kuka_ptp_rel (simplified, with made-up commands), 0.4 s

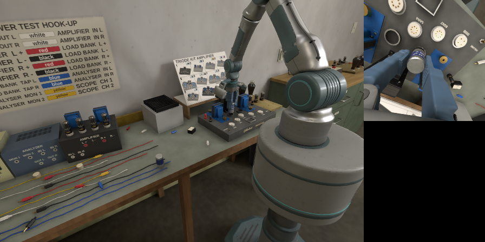R joints 29 35 118 0 27 -29, 447 -227 107, 1 0 -100, 0 100 0, 33. Torso joints 253. Base. Camera -43 697 589, 61 -62 -49, -74 -67 -7

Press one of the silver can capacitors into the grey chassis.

PTP_REL {A1 -0.18, A2 1.02, A3 0.01, A4 0.01, A5 -1.04, A6 0.17}
GRIP(0.0)
